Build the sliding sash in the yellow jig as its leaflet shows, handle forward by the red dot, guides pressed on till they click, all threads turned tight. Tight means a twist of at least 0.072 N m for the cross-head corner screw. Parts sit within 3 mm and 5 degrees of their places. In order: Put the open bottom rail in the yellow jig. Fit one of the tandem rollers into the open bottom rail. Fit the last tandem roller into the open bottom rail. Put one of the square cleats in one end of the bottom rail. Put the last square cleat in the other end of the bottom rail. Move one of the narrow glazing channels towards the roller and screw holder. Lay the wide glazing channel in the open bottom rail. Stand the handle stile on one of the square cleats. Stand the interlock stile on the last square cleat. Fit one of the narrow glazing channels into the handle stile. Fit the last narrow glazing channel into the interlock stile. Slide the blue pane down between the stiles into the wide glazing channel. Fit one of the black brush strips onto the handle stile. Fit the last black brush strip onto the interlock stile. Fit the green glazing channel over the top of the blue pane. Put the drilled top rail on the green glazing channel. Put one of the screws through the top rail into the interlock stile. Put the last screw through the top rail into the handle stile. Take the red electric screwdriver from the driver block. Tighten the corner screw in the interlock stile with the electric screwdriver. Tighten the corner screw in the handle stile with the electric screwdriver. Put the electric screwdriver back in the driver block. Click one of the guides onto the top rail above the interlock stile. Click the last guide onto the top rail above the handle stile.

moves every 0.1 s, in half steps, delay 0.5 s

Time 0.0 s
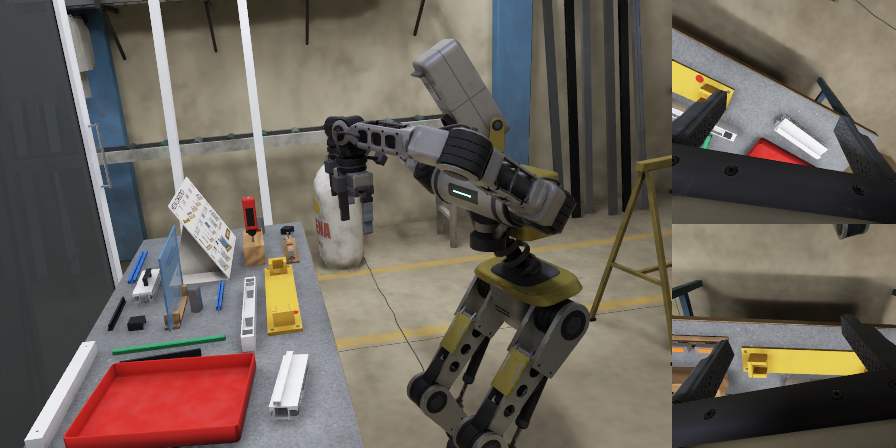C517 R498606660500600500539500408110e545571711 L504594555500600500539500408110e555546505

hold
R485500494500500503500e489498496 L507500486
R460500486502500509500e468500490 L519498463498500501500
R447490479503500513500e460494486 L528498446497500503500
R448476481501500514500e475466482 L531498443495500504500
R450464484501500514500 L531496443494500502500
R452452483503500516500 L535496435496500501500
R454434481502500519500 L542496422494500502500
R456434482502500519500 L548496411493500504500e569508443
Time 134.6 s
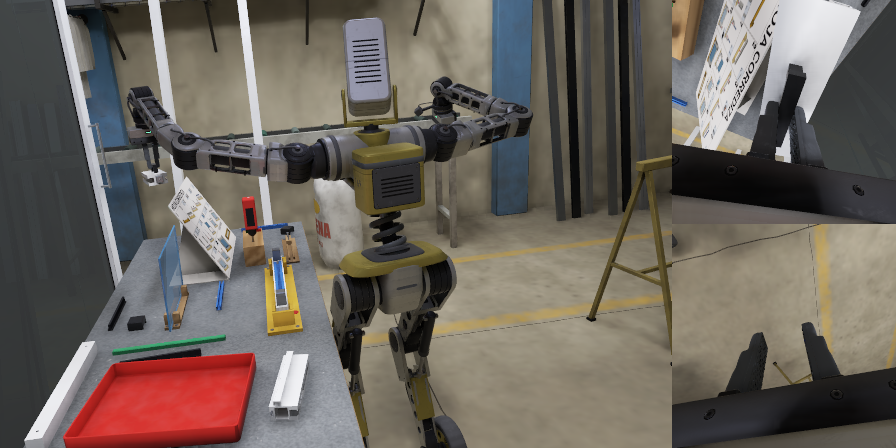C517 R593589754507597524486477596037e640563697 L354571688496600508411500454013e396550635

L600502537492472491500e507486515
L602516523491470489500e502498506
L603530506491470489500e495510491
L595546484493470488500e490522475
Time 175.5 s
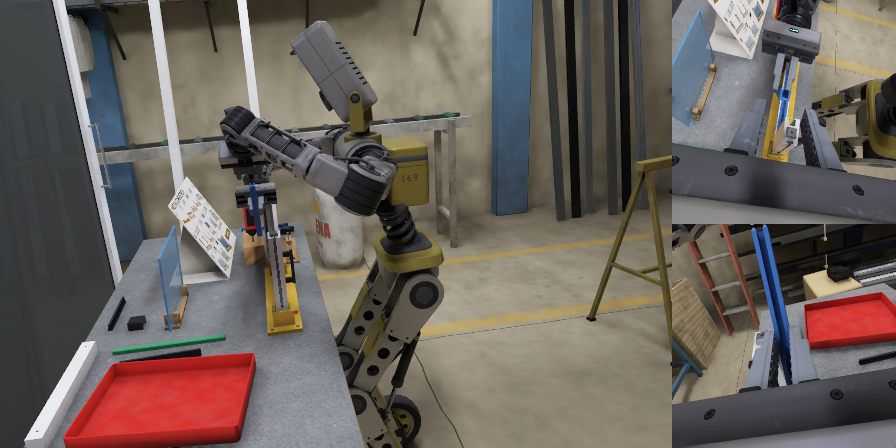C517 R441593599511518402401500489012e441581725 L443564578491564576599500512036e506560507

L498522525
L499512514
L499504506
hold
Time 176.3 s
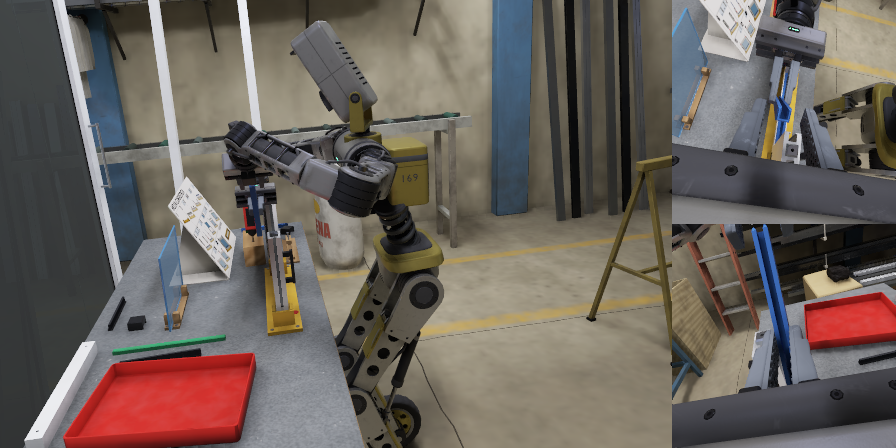C517 R441593599511518402401499489012e441581725 L442573588492564576599500511036e503561507

hold
hold
R500500500499500498523
hold
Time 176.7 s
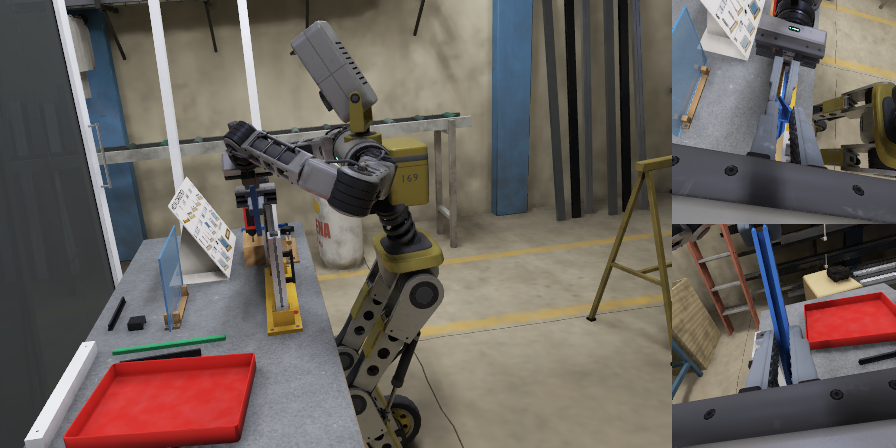C517 R441593599511518402401499489012e441581725 L442573588492565576599500511013e502560507

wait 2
R499498514
R495492541
R492490566503500500500
R491488583507500502500
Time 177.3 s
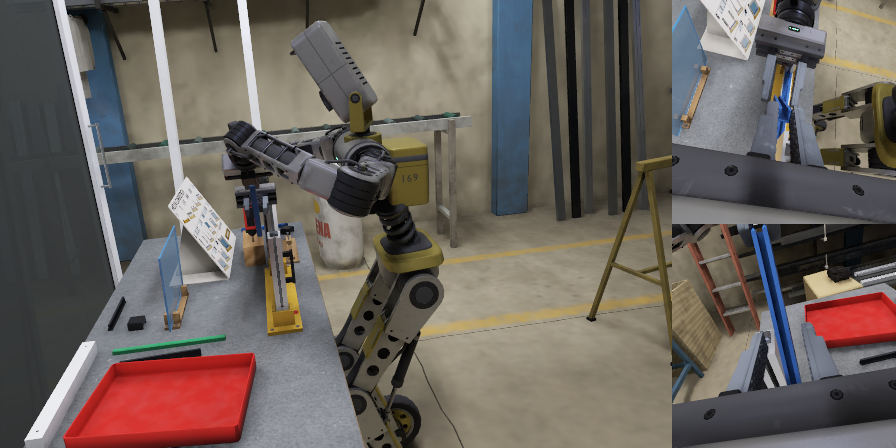C517 R441593599511517402401500489035e441582725 L442573588492565576599500511013e502560507

R488492590514502504500
R487498594526506507500e552444566
R485500595535508508500 L502492499496500501500
R484502594536508509500 L504478499487500500500
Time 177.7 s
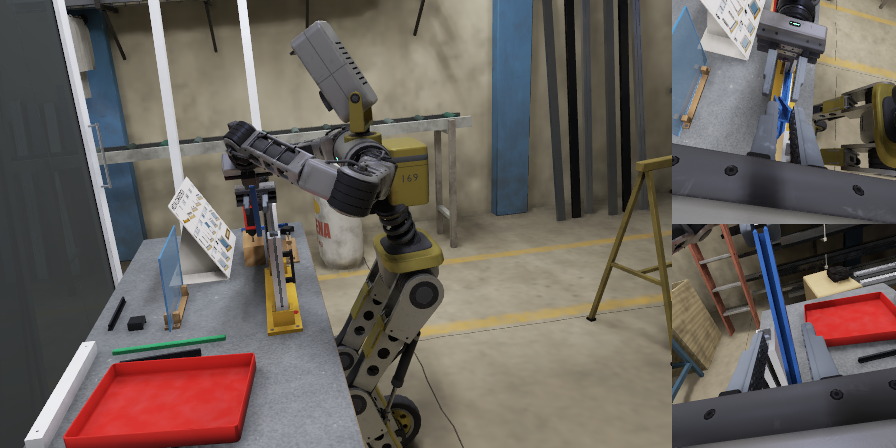C517 R440592605511517402401500489035e446584732 L442573588492565576599500511013e502560507

R484504594536508509500 L504460499477500498500
R482502595536510509500 L506446501468498495500
R482502595538510508500 L507440499465498495500
R485502595539508509500 L510438500463498496500
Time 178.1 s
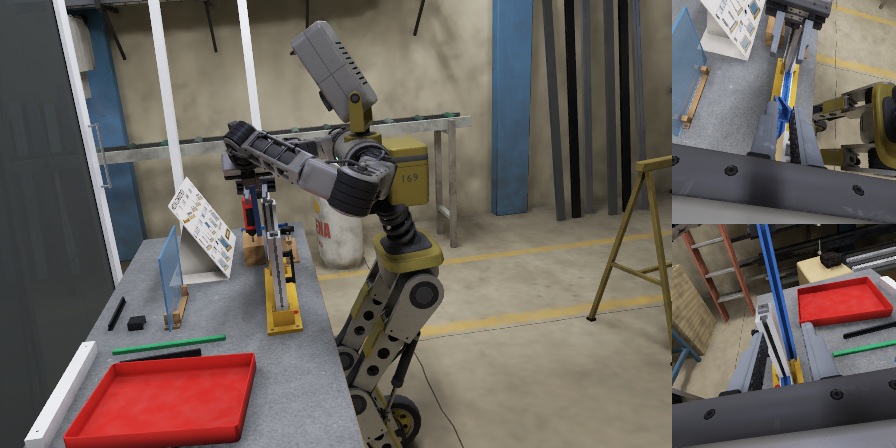C517 R437591625506532405400497492035e458575747 L442572588492565576599500511013e502560507

R484500596539508509500 L518450506465498495500
R482500598538510508500 L531472516466498497500
R482500598538510505500 L534496519472500497500e491458523
R483500599538508505500 L527514514482500497500
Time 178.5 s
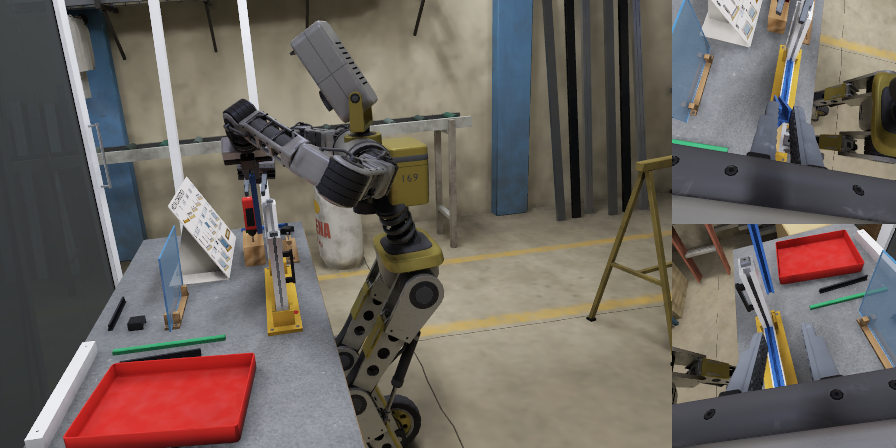C517 R434591645497555417400492498035e470569755 L443563588493578562599500511013e494551512

R485498598539508504500 L514518507492500496500
R483498599539510504500 L504510502497500500500
R483498599539510504500
R485498601539510504500
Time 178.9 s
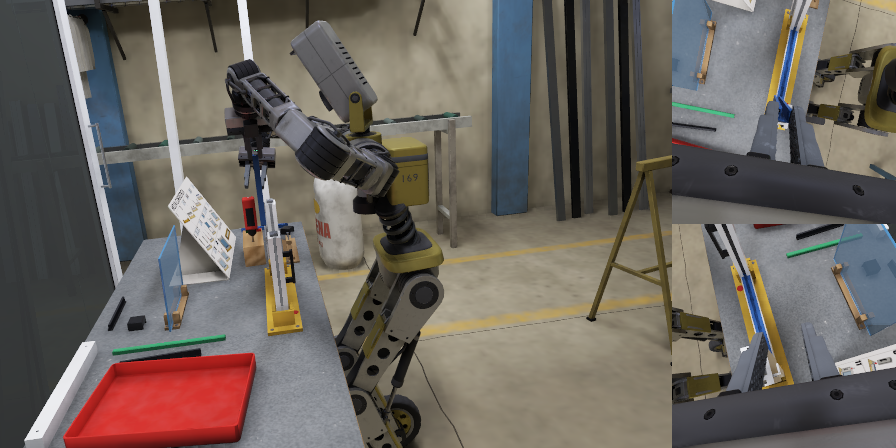C517 R431591666488576436401486502035e478566759 L448554590494592540599501513013e489539518

R483496599539510504500
R483494599538510502500
R486494600538508502500
R486494597538508502500
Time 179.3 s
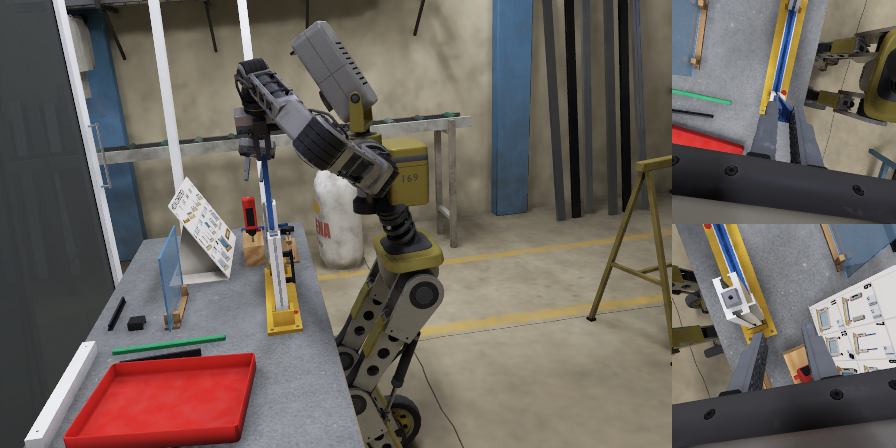C517 R428591688483590460402482503035e483566761 L451557591495594534599500513013e488538519

R486494584533508502500
R490496563525506502500
R493496539517504502500
R497498518
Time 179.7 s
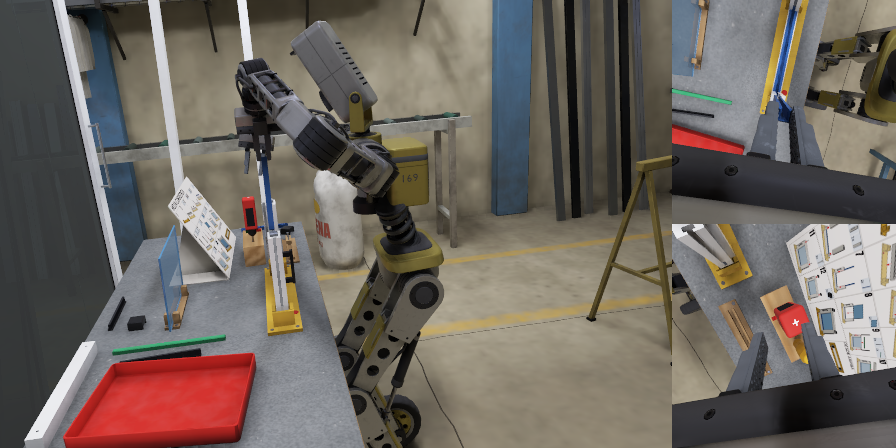C517 R425590709479597488402479505035e485566762 L451557591495594534599500513013e489538519

hold
hold
hold
L503506500499500498500
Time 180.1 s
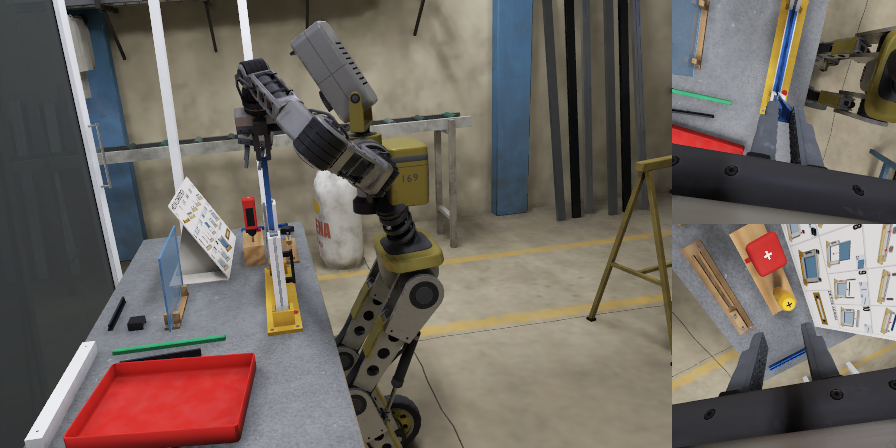C517 R423589725478597509403477505035e486566762 L451557591495594534599500513013e488538519

L504514502
L501516502500500497500
L500516500
L500516500500500500500
L502514499
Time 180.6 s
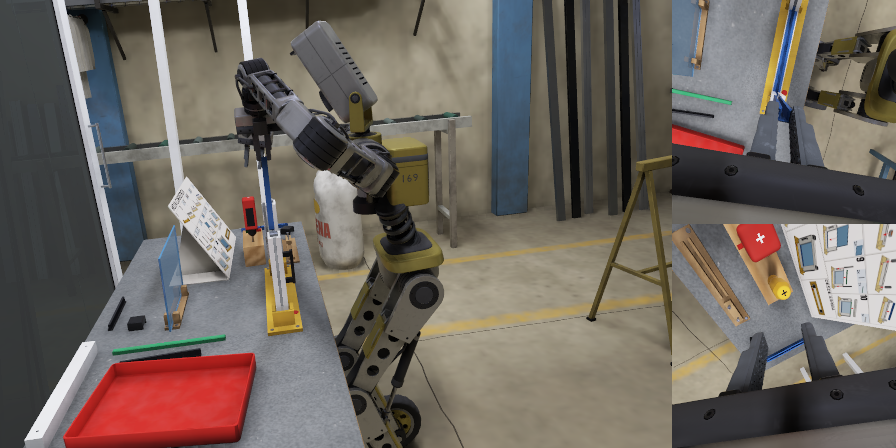C517 R422589727478597511403477505035e486566762 L451557591495594534599500513013e488538519

hold
L500502500
hold
hold
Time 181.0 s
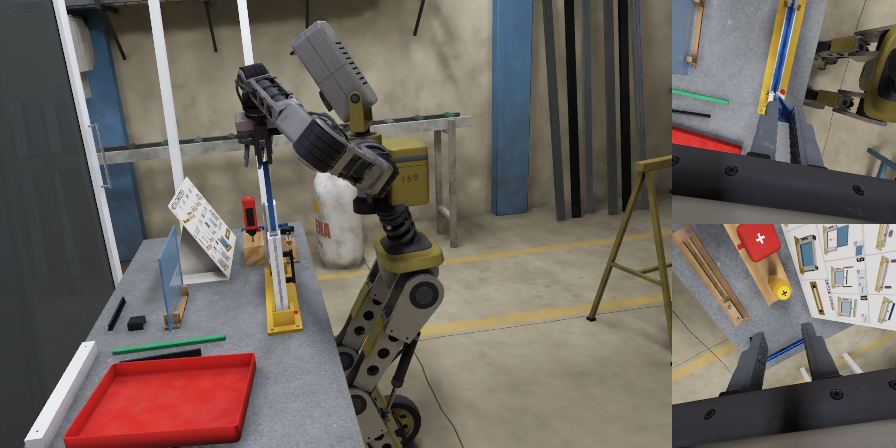C517 R422589727478597511403477505035e486566762 L451561592497594534599499513013e488540518

L500526500
L500552500
L500570500
L500578500
L500582500
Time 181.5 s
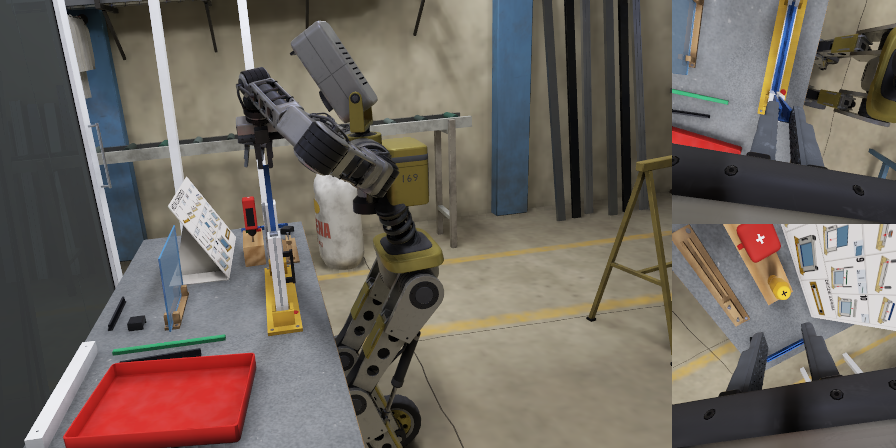C517 R422589727478597511403477505035e486566762 L452562592496594533599499513013e489540518

L502582499e510528487
L502582499
L500578500
L500568500
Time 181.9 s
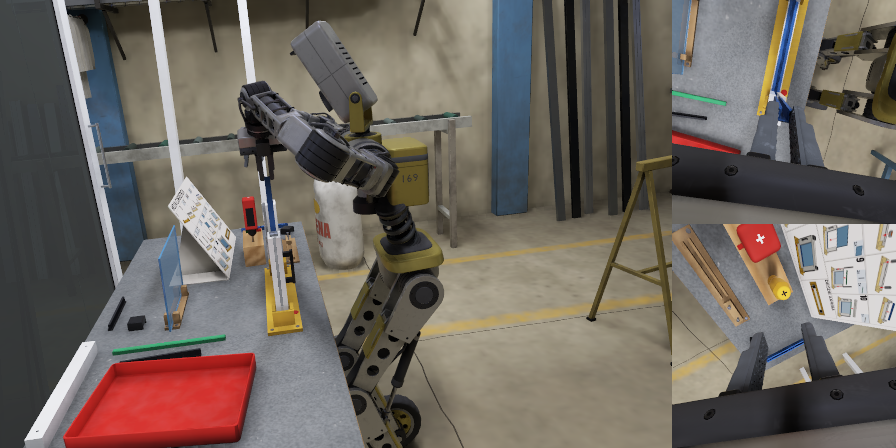C517 R422589727478597511403477505035e486566762 L451574592496594533599499513013e490546515

L500552500
L500538500
L502526499
L500514500
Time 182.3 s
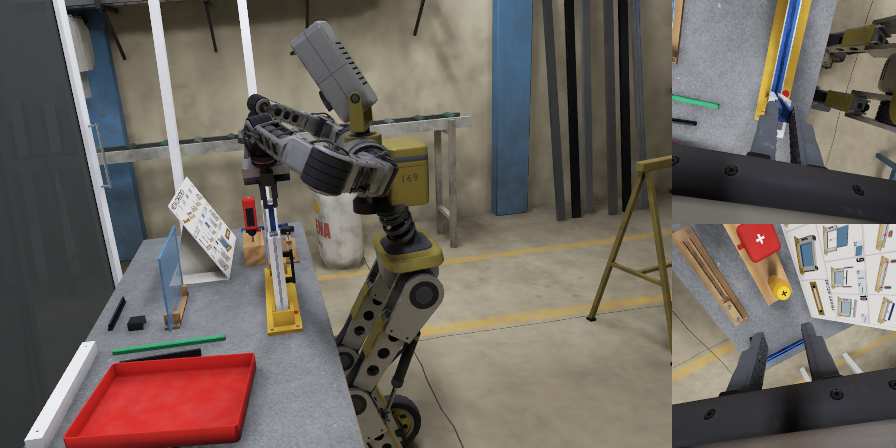C517 R422589727478597511403477505035e486566762 L452592592496594534599499513013e491553512

L500504500
hold
hold
L500498500500500500513
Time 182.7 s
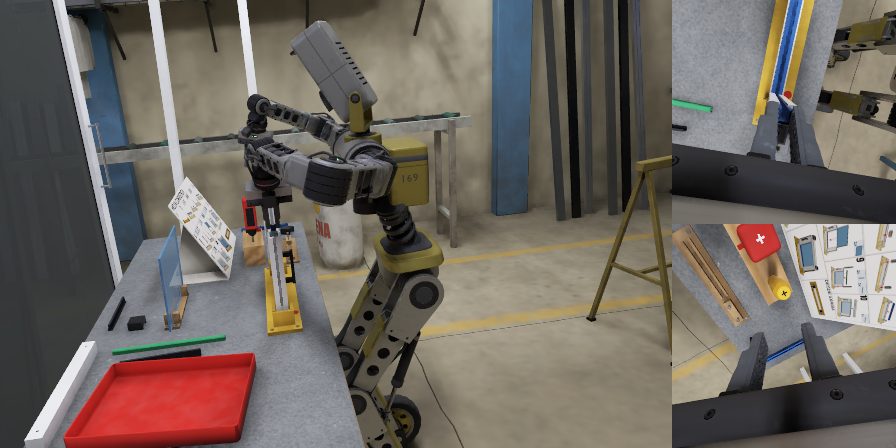C517 R422589727478597511403477505035e486566762 L452603592496594534599499513013e491557512

hold
hold
hold
hold
hold
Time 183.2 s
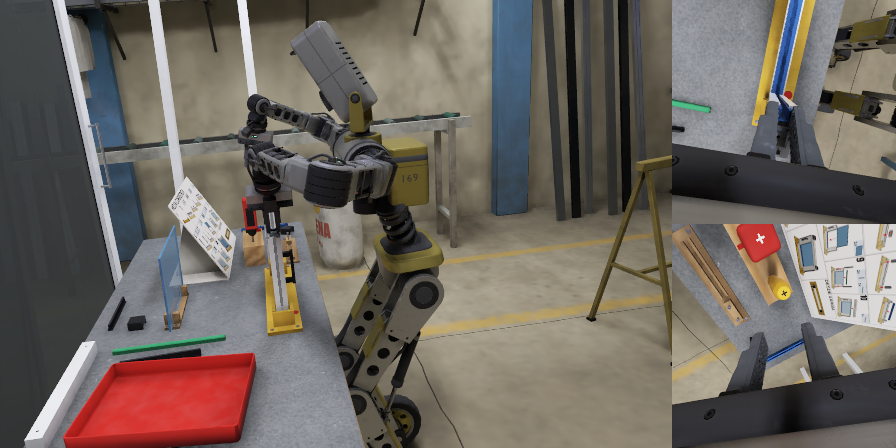C517 R422589727478597511403477505035e486566762 L452604592496594534599499513013e491557512

R500516516499510498494 L499476493
R498532533497520497500 L499454480
R497548549496528495500 L497452453491496502500
R496556558496534495500 L495462424485494504500
R496560561496536495500 L490476402479492507500e550502485
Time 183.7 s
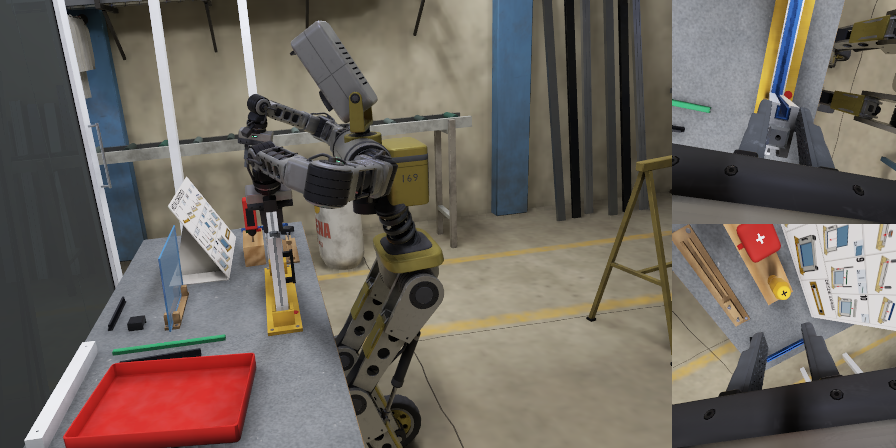C517 R422589727478597511403477505035e486566762 L452604592496594534599499513026e491557512

R496562561495536497500 L489486390477490506500
R495562563495536497500 L488492385474490506500
R497560562496536495500 L488494385472490507500
R496560561496536495500 L486492385472490507500
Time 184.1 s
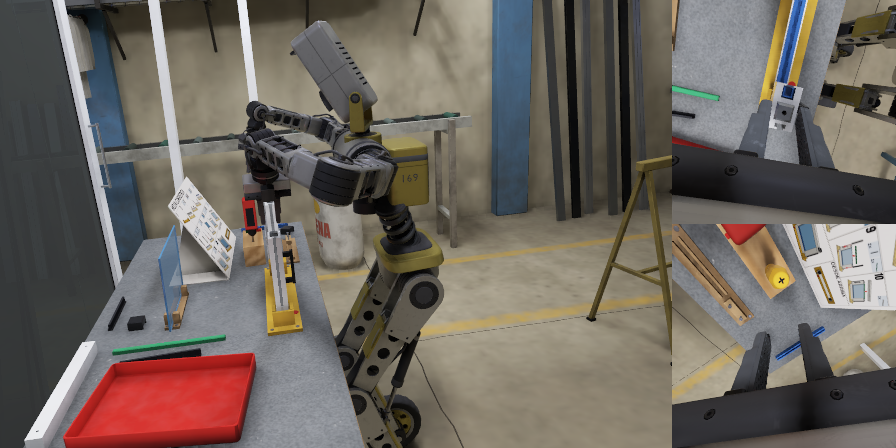C517 R422599736483598513405480524029e490568763 L451594582494596528599502515026e497556510

R496560561496536498500 L487492384474490506500
R496562561496536498500 L488492388474490506500
R496562561493536498500 L489492395474492506500
R494560559493536498500 L490494415478494505500
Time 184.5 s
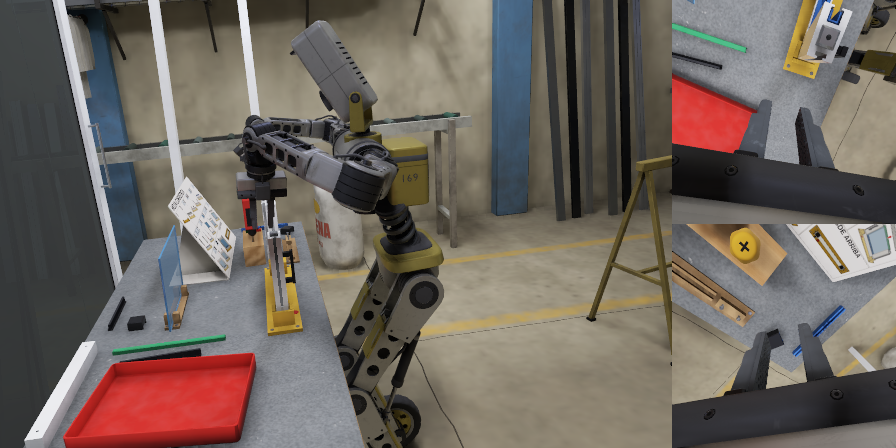C517 R421612750490599513415485550029e494569764 L448592558487599510597510521026e507559507

R494560559494536499500 L493496441485494504500
R494560559494536499500 L497498468
R494562562494536499500 L498500488
R493562560496536501500 L499500498497500500500
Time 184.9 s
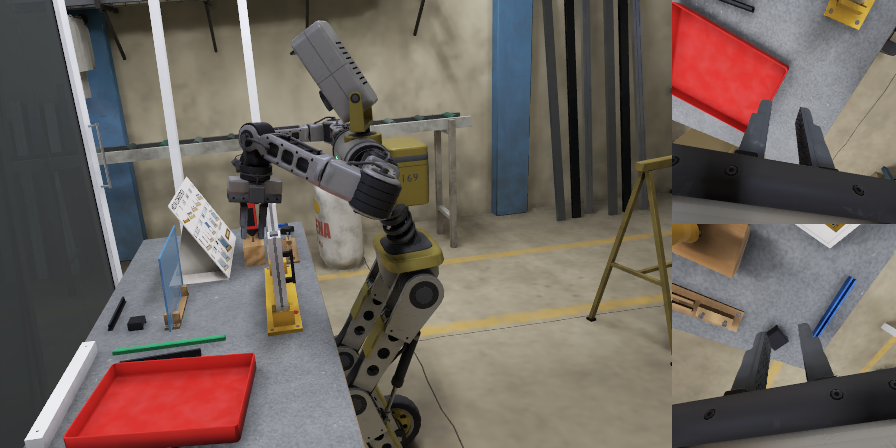C517 R420626763496599510431490572029e494569764 L446590534483598491595519525026e514562506

R494560559494536502500e463506489 Le498498501
R495558556493534501500
R493552555496532501500
R496544542497526500500
